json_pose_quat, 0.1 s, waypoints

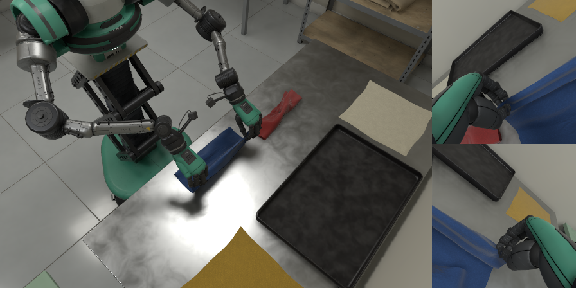R 615 -129 84, 6 0 -100, 100 1 6, 0, tips 16 49 121, 22 56 126, 4 55 125, -13 50 122, -27 53 109. L 612 118 72, 7 -3 -100, -100 0 -7, 0, tips 18 -47 120, 21 -60 125, 4 -59 125, -13 -55 122, -28 -57 109. Base. Camera 1022 -481 1042, -39 42 -82, 73 68 0
{"right": {"position": [0.615, -0.129, 0.084], "rotation": [0.021, 0.703, 0.710, 0.023], "gripper": 0.000, "thumb": [0.016, 0.049, 0.121], "index": [0.022, 0.056, 0.126], "middle": [0.004, 0.055, 0.125], "ring": [-0.013, 0.050, 0.122], "little": [-0.027, 0.053, 0.109]}, "left": {"position": [0.612, 0.118, 0.072], "rotation": [0.015, -0.705, 0.708, -0.035], "gripper": 0.000, "thumb": [0.018, -0.047, 0.120], "index": [0.021, -0.060, 0.125], "middle": [0.004, -0.059, 0.125], "ring": [-0.013, -0.055, 0.122], "little": [-0.028, -0.057, 0.109]}, "base": [0.000, 0.000, 0.000]}

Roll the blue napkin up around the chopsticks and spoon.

{"right": {"position": [0.590, -0.129, 0.094], "rotation": [0.037, 0.703, 0.709, 0.040], "thumb": [0.018, 0.066, 0.112], "index": [0.020, 0.040, 0.120], "middle": [0.005, 0.048, 0.122]}, "left": {"position": [0.591, 0.119, 0.078], "rotation": [0.020, -0.704, 0.708, -0.039], "thumb": [0.018, -0.062, 0.113], "index": [0.020, -0.044, 0.119], "middle": [0.004, -0.053, 0.122], "ring": [-0.013, -0.056, 0.122]}, "base": [-0.001, 0.000, 0.000]}
